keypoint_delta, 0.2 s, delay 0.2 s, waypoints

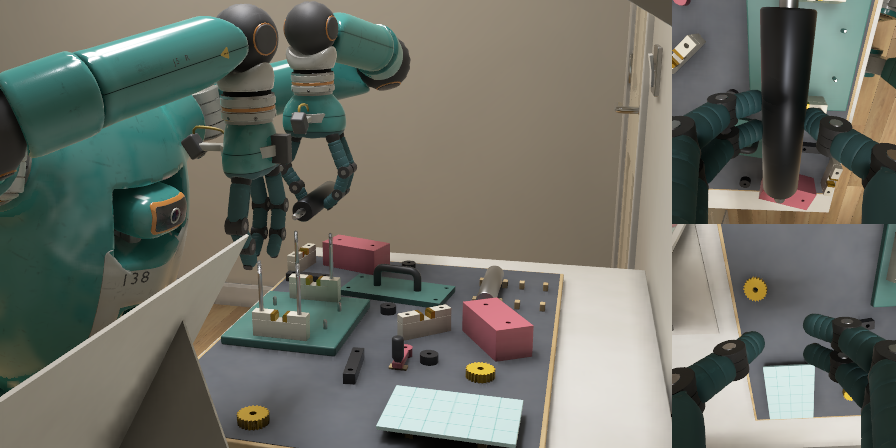R -97 276 886, 1 100 1, 30 -1 96, 26, tips 0 -22 146, 12 21 147, -12 21 147. L -34 277 1135, 1 100 0, -96 1 29, 24, tips 0 20 145, 12 -20 146, -12 -20 147. Base. Camera 1285, -1 27 96, 100 2 0

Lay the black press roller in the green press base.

R500501501498499495501499504t500500500i500500500m500500500 L461550489512500498484500506t500476488i500521492m500521491 B500500500
